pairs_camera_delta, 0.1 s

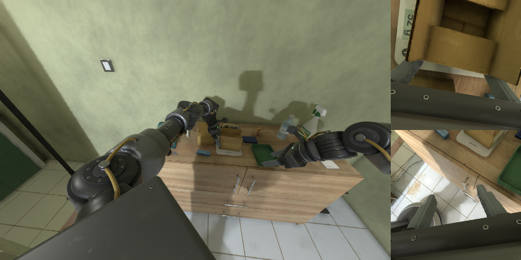R 319 123 553, -40 36 84, 75 -39 53, 72. L 169 64 913, 41 77 49, -18 60 -78, 110. Camera 1438, 0 -81 -59

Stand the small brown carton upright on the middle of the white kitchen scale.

R: position x=+0 y=+0 z=+0 | L: position x=-1 y=-1 z=-1
